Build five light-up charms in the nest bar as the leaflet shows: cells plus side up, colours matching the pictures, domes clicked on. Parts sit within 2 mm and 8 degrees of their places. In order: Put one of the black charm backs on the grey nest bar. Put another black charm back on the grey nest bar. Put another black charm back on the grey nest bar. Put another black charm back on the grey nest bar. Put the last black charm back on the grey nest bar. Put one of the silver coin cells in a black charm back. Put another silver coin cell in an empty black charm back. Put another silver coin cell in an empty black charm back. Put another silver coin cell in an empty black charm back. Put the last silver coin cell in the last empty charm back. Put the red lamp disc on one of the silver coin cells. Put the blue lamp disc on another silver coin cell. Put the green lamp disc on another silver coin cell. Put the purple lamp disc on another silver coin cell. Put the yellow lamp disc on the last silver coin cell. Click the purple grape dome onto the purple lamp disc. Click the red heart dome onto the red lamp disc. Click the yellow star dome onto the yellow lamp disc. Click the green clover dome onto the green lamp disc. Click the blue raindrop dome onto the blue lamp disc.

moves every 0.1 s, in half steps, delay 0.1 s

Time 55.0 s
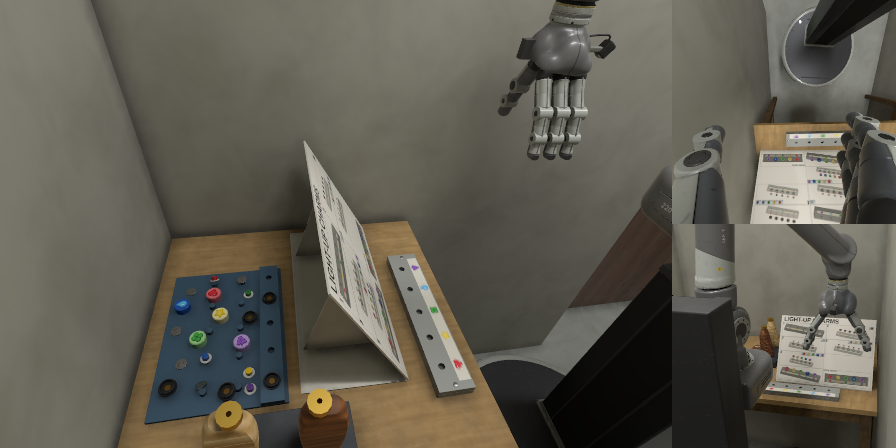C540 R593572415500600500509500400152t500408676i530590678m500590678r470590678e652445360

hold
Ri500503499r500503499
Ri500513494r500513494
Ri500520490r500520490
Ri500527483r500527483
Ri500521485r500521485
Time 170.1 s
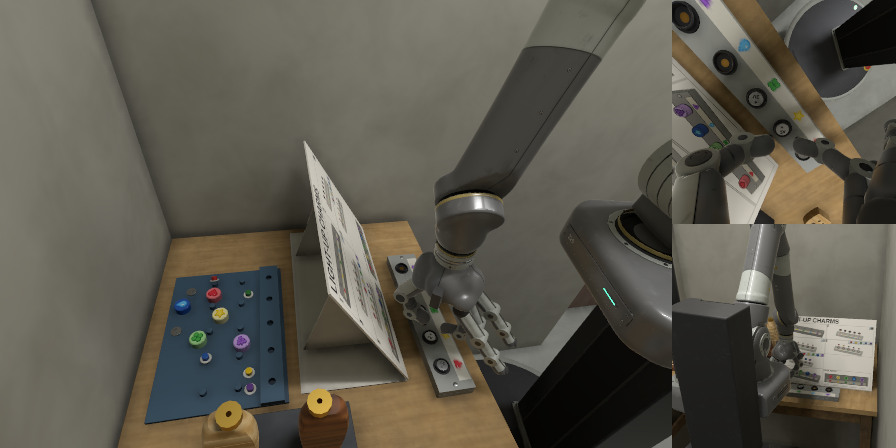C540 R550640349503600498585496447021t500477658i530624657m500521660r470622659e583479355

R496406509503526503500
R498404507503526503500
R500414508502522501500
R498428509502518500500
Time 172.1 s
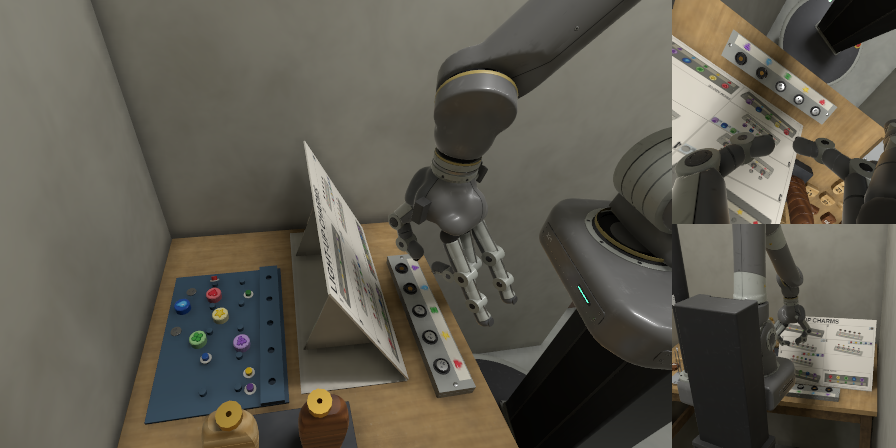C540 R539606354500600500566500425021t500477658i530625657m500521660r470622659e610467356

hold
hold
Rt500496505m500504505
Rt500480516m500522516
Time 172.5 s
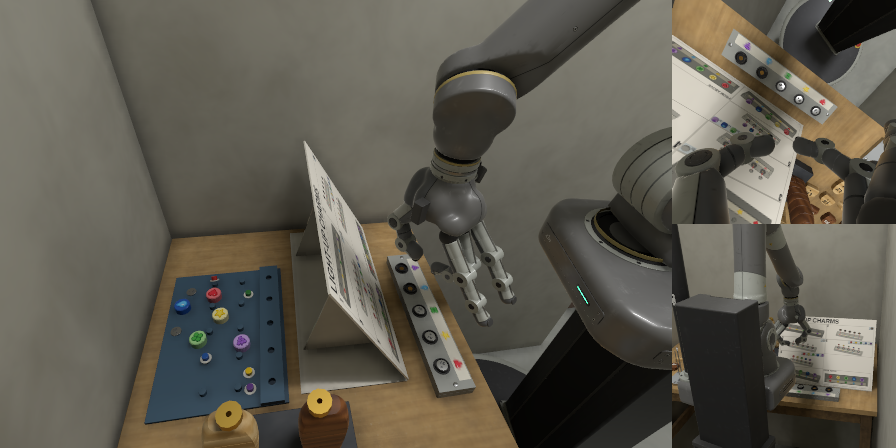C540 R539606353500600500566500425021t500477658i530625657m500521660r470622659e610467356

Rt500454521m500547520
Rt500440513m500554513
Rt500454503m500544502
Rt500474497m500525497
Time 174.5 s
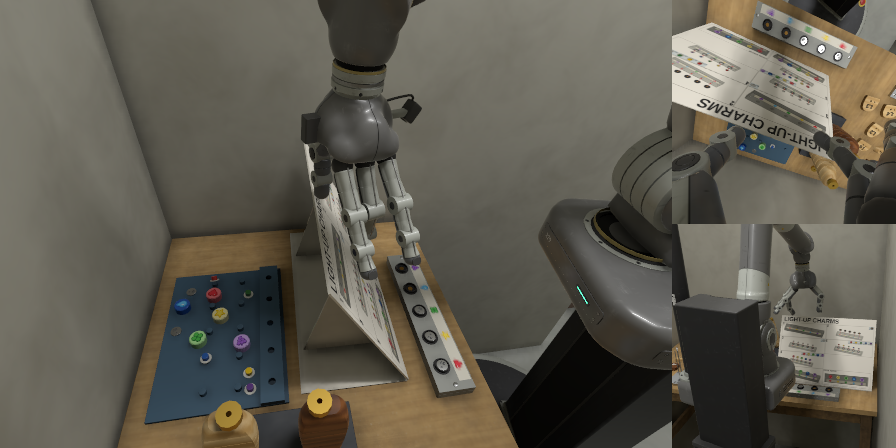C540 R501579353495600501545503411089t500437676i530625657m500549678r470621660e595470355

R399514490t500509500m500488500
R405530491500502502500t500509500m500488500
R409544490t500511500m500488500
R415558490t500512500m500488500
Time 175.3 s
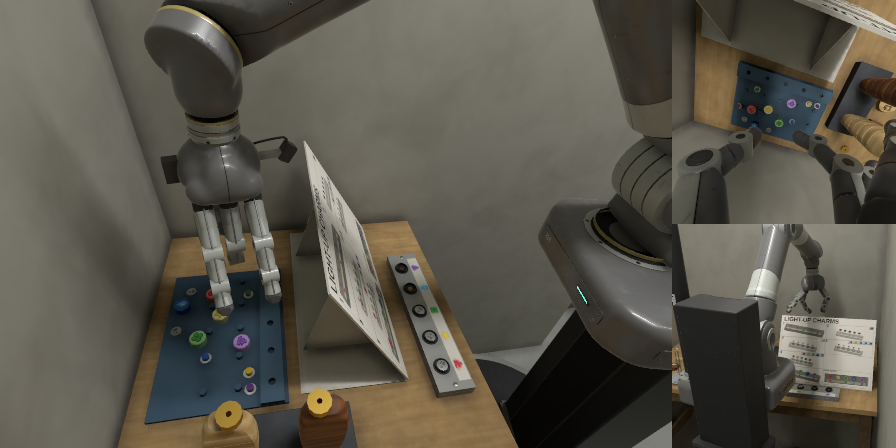C540 R461595350495600502540504408038t500460676i530625657m500521678r470621660e556491353

R438584499t500513500
R438584499t500513500
R438582501t500502499i500499501m500496499r500503497
R438580501t500501500i500501500m500499500r500504496
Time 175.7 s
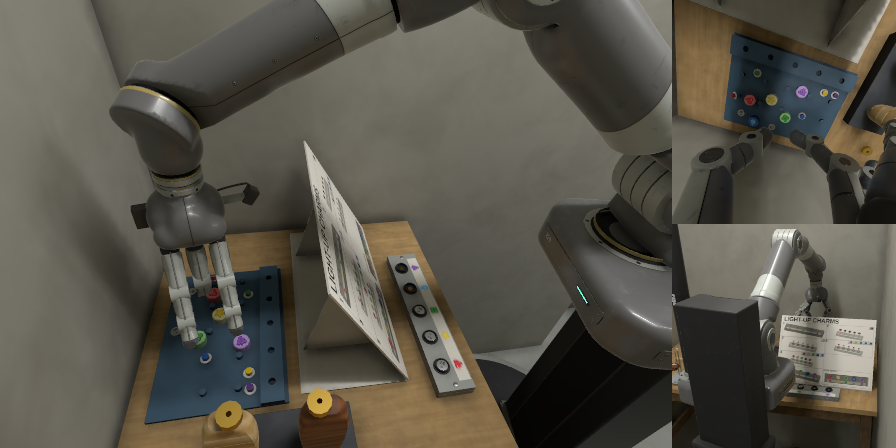C540 R446614350495600502540504408020t500475676i530625657m500517678r470621660e541507353

R438580501t500502499m500499499r500504496
R445572501t500506499i500496503m500495498r500502498
R453562501t500507498i500492507m500492497r500498502
R463548501t500500501i500496504m500503501
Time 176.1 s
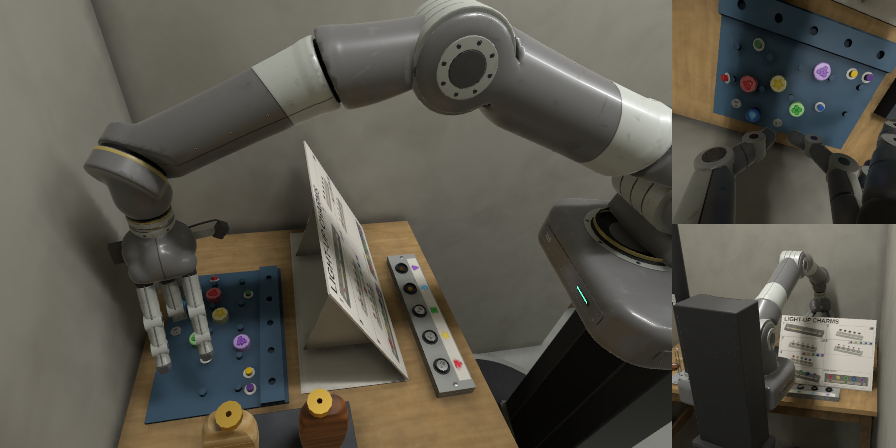C540 R433631350495600502540504409014t500477675i530623659m500515677r470620661e530528353

R475536500t500501501i500505496r500505496
R487528499i500508493m500506502
R496526501r500505496
R500518500r500504496
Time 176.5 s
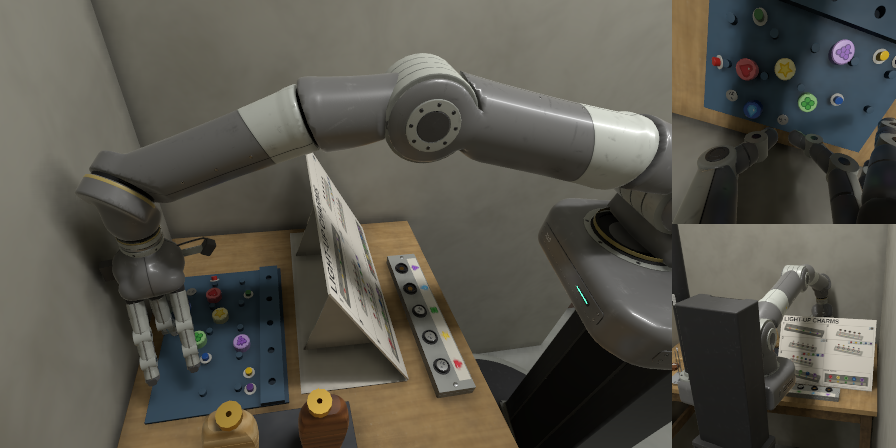C540 R427640350494600502540504409014t500480676i530622660m500517678r470621661e526541353

hold
hold
hold
hold
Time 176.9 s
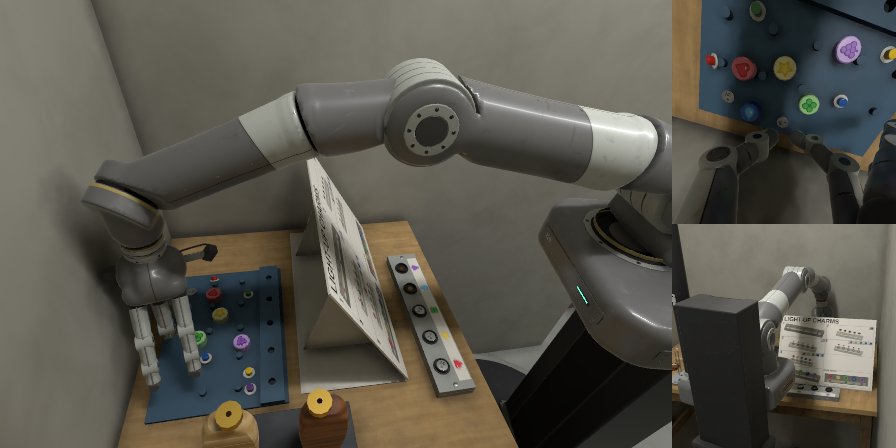C540 R427642350494600502540504409013t500480676i530625657m500517678r470624657e525542353

R500506502
R500514502500502500500
R502522501500506500500
R502524501500506500500
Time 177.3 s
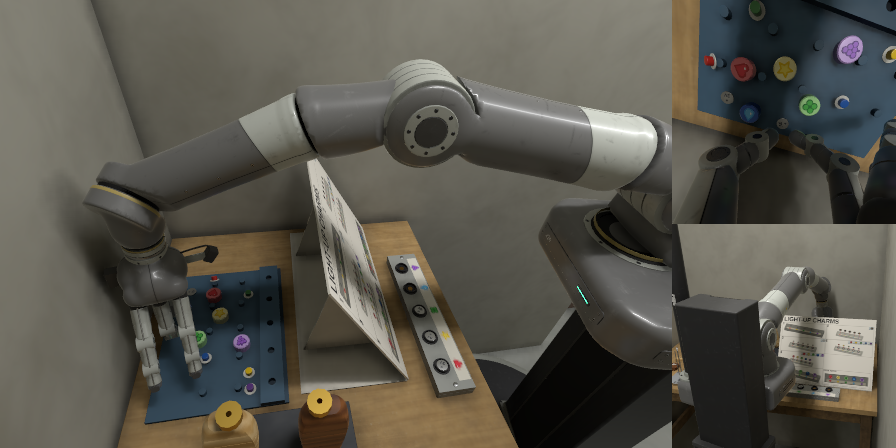C540 R427644350494600502540504408013t500481676i530625657m500517678r470625657e525543353

R500522500
R500520500
R500516500
R500510500
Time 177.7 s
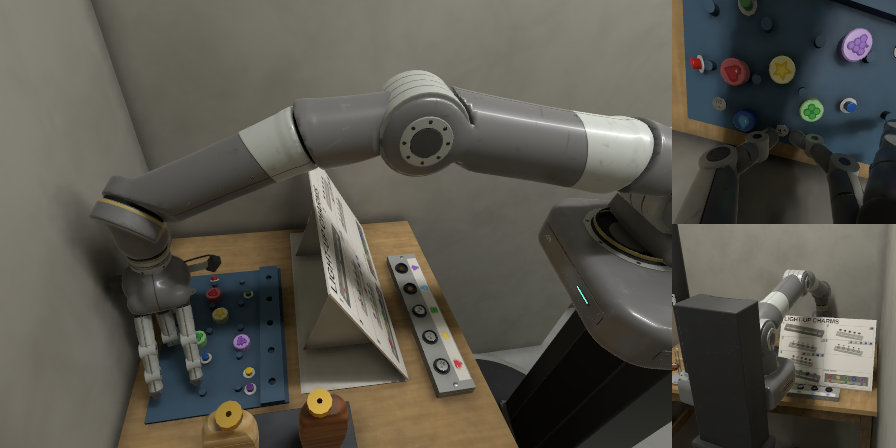C540 R428649350494600502537504407013t500481676i530625657m500517678r470625657e525546353

hold
Rt500504500m500496500
Rt500505500
Rt500505500m500496500
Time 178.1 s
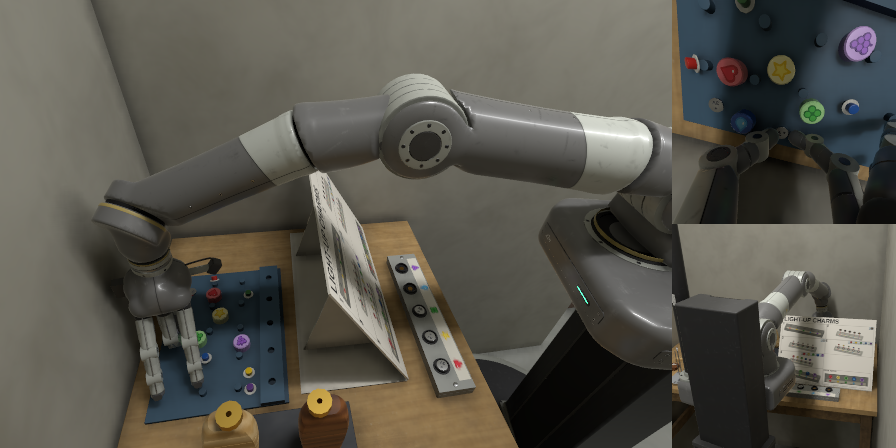C540 R428650350494600502537504407012t500481676i530625657m500516678r470625657e524547353

Rt500505500m500495500
Rt500505500m500495500
Rt500505500m500495500
Rt500504500m500494500
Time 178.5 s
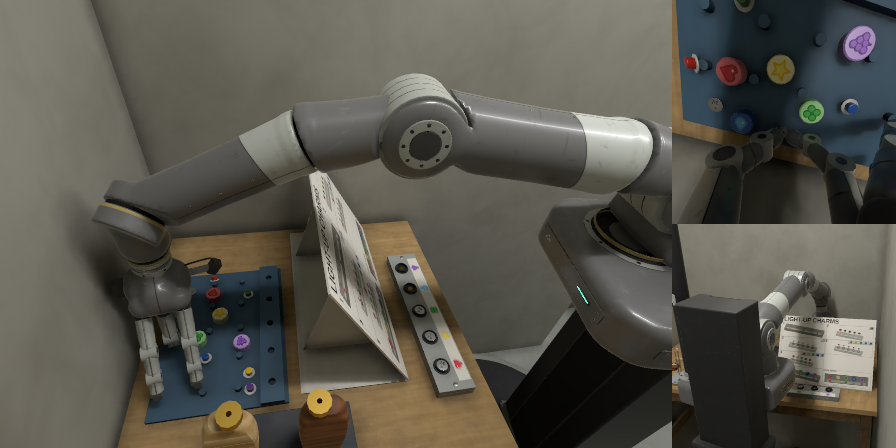C540 R428650350494600502537504407003t500487676i530625657m500513678r470625657e524547353

Rt500501500m500497499
Rt500503498i500498502m500493497r500497503
Rt500506497i500494505m500489495r500493506
R500502502t500507497i500492507m500489495r500493506
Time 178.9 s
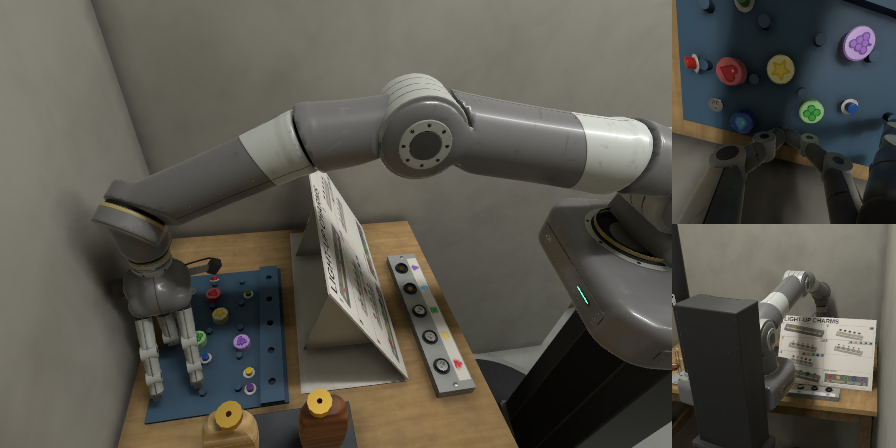C540 R428650350494600502537504407000t500489676i530624657m500510678r470624657e524546353

R500496502t500507497i500492506r500492506
R500486502i500492506r500492506
R500474502i500492506r500492506
R500468500i500492505r500492505
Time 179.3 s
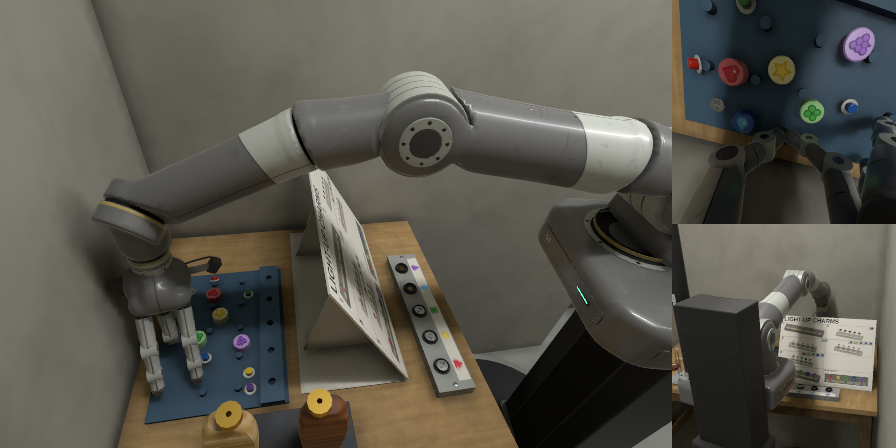C540 R428648350494600502537504407000t500489676i530613666m500510678r470613666e525544353

R500472500i500492505r500492505
R500480500r500492505
R500490500i500494504r500492505
hold
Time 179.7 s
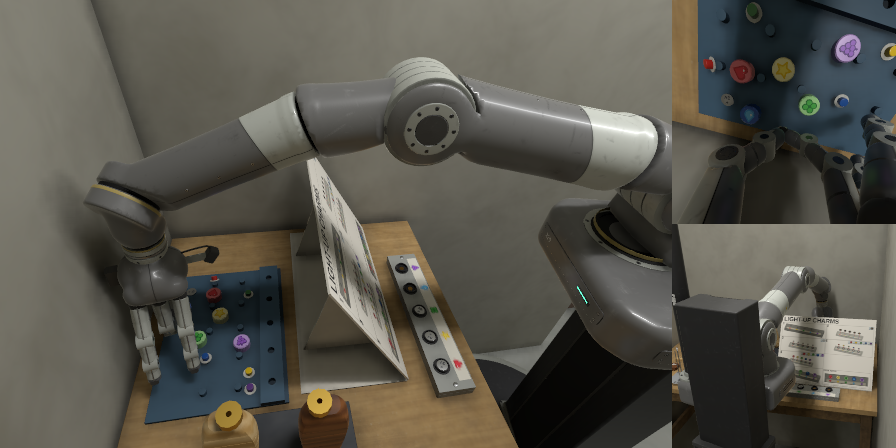C540 R428642351494600502537504407000t500489676i530606671m500510678r470605671e525542353

hold
Ri500500499r500498501
R502496501
R507486504i500500499
